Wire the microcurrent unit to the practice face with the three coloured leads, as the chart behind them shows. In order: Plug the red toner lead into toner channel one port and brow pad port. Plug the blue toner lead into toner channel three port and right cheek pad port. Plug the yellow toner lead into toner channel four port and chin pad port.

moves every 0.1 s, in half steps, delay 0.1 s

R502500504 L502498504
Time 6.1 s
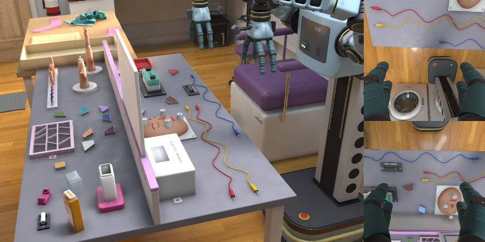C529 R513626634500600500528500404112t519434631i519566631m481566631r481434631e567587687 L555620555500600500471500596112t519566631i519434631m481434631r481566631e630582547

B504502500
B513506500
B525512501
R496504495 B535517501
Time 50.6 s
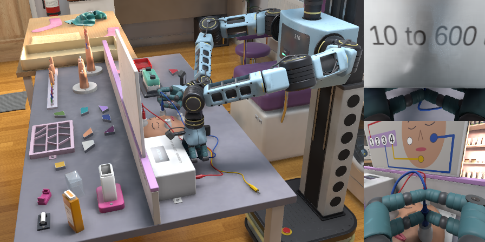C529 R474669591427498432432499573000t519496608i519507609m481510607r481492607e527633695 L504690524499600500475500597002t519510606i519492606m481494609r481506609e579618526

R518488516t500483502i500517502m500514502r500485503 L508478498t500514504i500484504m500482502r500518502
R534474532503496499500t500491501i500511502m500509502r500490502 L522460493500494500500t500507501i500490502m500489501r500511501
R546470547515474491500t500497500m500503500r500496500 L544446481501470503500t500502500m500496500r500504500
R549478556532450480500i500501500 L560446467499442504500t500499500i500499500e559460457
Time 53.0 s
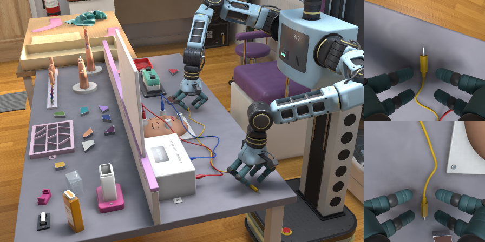C529 R501693623491599494406489468029t519477609i519523609m481523609r481478609e528606692 L543693498490599496414489450029t519522609i519478609m481477609r481523609e623619504

R500522500 L501520503
R500528500t500505500i500495500m500496500r500505500 L502526501t500495500i500505500m500505500
R502528501t500505500i500495500m500496500r500505500 L502526501t500495500i500505500m500505500r500495500
R502520501499500502500t500505500i500495500m500496500r500505500 L502518501t500495500i500505500m500505500r500495500
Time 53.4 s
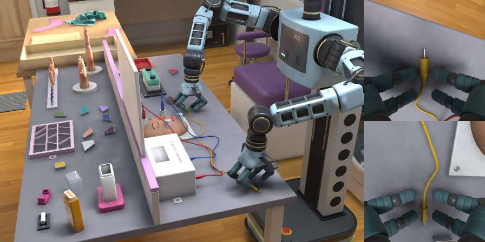C529 R500697623491599495406489468018t519483609i519517609m481518608r481483609e528608690 L543697498489599496414489450017t519516609i519483609m481483609r481518609e623620504

R502510504t500505500i500495500m500496500r500505500 Lt500495500i500505500m500505500
Rt500505500i500495500m500496500r500504500 Lt500495500i500504501m500505500r500495500
Rt500505500i500495500m500496501r500504501 Lt500495500i500504501m500504501r500495501
Rt500505500i500495500m500496500r500504501 Lt500500499i500499501m500504500
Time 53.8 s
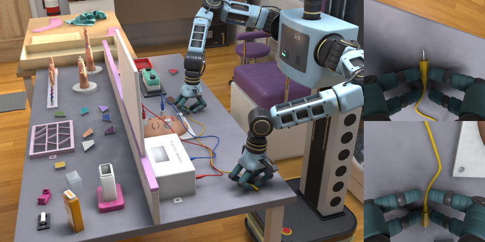C529 R501698623490599495406489468007t519489609i519512609m481514609r481489608e528608690 L543698498489599496414489450007t519511610i519488608m481488609r481513609e622620504

R500504500t500504500i500495500m500501500r500499501 L499504502t500501499m500505500r500495500
Rt500505500i500495500m500501500 L499506502m500505500r500495500
R500506500t500505501i500495500 Lm500505501r500495500
R502506501t500505500i500495499 L500506500m500505501r500495500
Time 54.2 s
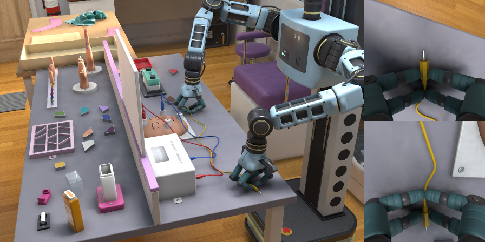C529 R501698623490599495406489468000t519494609i519508610m481514609r481490608e528608690 L543698498489599496414489450008t519512609i519488607m481493609r481508610e622620504

R502508501t500505500i500494499 L502508501m500505500r500494499
Rt500502498i500496497m500497498r500502499 Lm500501499r500498499
Rt500504496i500492494m500493496r500506497 Lt500497498i500503498m500504496r500495495
Rt500506494i500489491m500490493r500509494 Lt500495496i500507496m500508494r500491493
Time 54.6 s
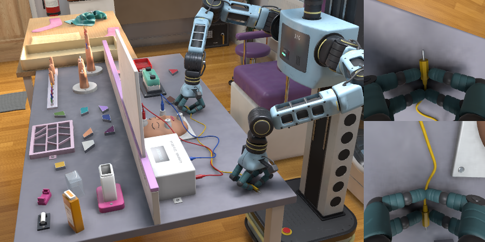C529 R501698623490599494406488468000t519496609i519508610m481513608r481490607e528608690 L543698498489599496414488450008t519512609i519488607m481494609r481508610e622620504

Ri500488492m500490494 Lt500494496i500508496m500510493r500489492
hold
Lm500509494
hold
R502508501t500510492i500483487m500486490r500513491 L502506501t500491493i500512491m500514488r500484487
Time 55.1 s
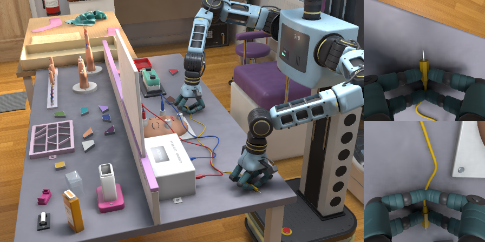C529 R500698623490599494406488468000t519496609i519507609m481512608r481491607e528608690 L543698498489599496414488450005t519511608i519490607m481495608r481507609e622621504

Rt500514486i500478477m500479481r500519482 L502508501t500486488i500519483m500520479r500478478
R502510501t500515484i500477474m500478478r500520480 L502510501t500485486i500520480m500521476r500477475
R502512501t500515486i500477476m500479480r500518483 Lt500486487i500519482
R502504501m500479479 L502504501t500486488i500517485m500521478r500479477
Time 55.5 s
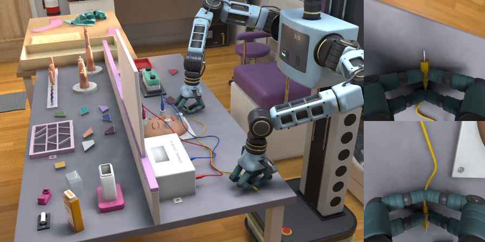C529 R500698623489599495406488468000t519496608i519507608m481511607r481493605e528608690 L543699498489599496414488450002t519510606i519492605m481495608r481506608e622621504

R502492501t500515485i500477475r500519483 L502490501i500518484m500521477r500478476
R502472501 L501470503
R502446501498500499500r500519482 L498446506500504500500
R499418497482502498500r500519480 L495424518498520503500
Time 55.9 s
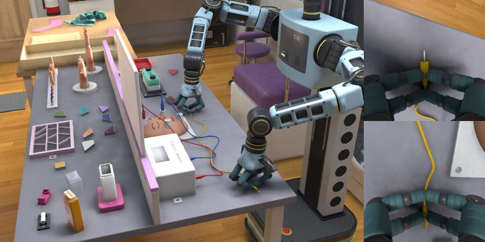C529 R500695622490599495406489468000t519496608i519506609m481510607r481493607e528607691 L543695498489599496414489450001t519509606i519492606m481495608r481506609e623620504

R495398490454502497500 L488414537496548507500
R491396485428504493500 L475418553490576508500
R487410480410508491500e530536630 L468434563486594510500
R485428476400512489500e533562622 L461454570485602509500
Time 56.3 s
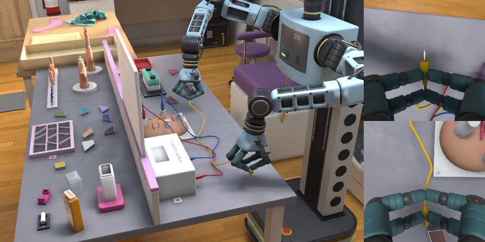C529 R499679619493593463405483475000t519496608i519506609m481510607r481493607e532607708 L539682505484599496403483484001t519509606i519492606m481495608r481506609e624618504

R485442469396518487500 L458470575483602508500
R483450460394528486500 L451484578481602507500
R481454452397536485500 L448496583478602505500
R480458444402548486500 L444506583476602504500
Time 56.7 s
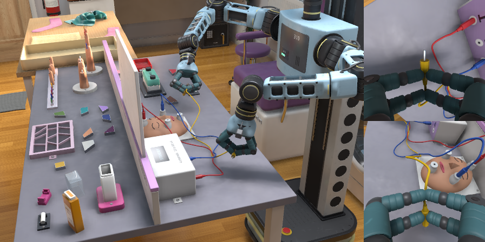C529 R498671612492564423402481494000t519496608i519506609m481510607r481493607e535616720 L532679516479598497408481535001t519509606i519492606m481495608r481506609e621617505

R480462432409560489500 L442516581475602502500
R486464419417570491500e468510446 L438524577473602501500
R492468414430580497500e449494402 L436534573471600500500
R492484418448586502500e444504370 L430542564474588500500
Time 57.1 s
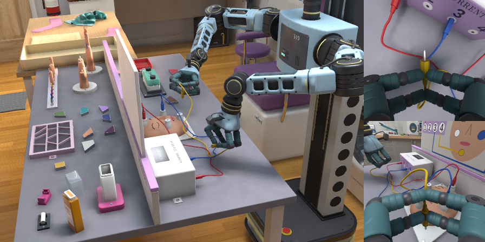C529 R494662599467520408406494533000t519496608i519506609m481510607r481493607e535625720 L522681529476597496444490582001t519509606i519492606m481495608r481506609e609615507

R488502427465584506500 L424554553481566500500e408506542
R489514440480568506500 L429554539487542501500e418512542
R491520456490542505500 L442546522492522502500
R493520471 L463532509
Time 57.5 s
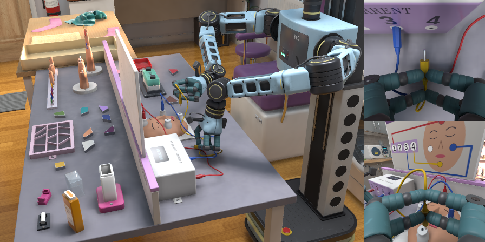C529 R490662587429501429429503571000t519496608i519506609m481510607r481493607e526629695 L509691538475597494479501598001t519509606i519492606m481495608r481506609e592616515

L482516502499502502500
R502506494499504502500
hold
hold
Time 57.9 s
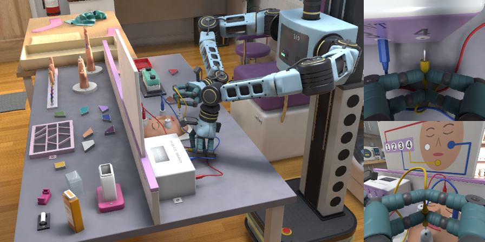C529 R490664585427500432432503573000t519496608i519506609m481510607r481493607e526631692 L506693538475597494480501598001t519509606i519492606m481495608r481506609e590617516

hold
hold
L502498501
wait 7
R501502503 L500494500503498488500
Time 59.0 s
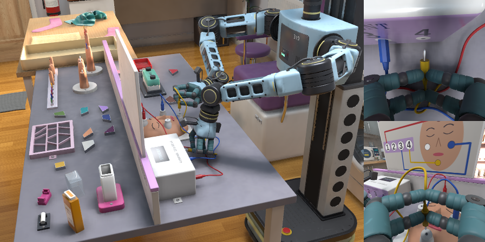C529 R490664585427500432432503573000t519496608i519506609m481510607r481493607e526631691 L506693538474596494479501598001t519509606i519492606m481495608r481506609e590617516

R501504503503500499500 L497492501506496473500
R501506503 L494488501510496463500
R501506503504500501500 L493488503511496462500
R501508503 L493488503509498472500
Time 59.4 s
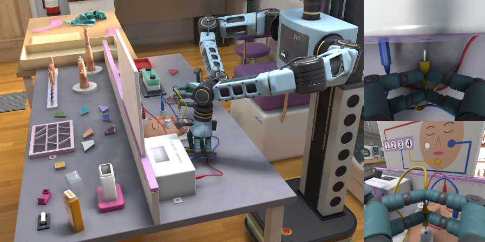C529 R489665585427501432432502573000t519496608i519506609m481510607r481493607e526631691 L506691538491600498477500597001t519509606i519492606m481495608r481506609e583618521

R502510501 L493492500
R502512501 L491494499
R502512501 L489498498
R502514501 L488500497
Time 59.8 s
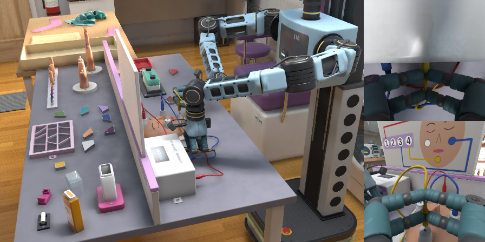C529 R489666585427502432432501573000t519496608i519506609m481510607r481493607e526631691 L504691537498600500477500597001t519509606i519492606m481495608r481506609e580619524

R502514501 L487500498
hold
hold
hold
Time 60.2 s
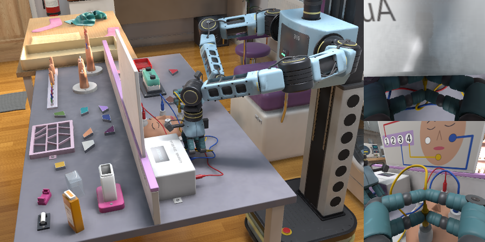C529 R489668585427502432432501573000t519496608i519506609m481510607r481493607e526633690 L503691537498600500477500597001t519509606i519492606m481495608r481506609e578619526

hold
hold
R501504503 L496498499
R501508503 L492498497
R501514503 L488498497
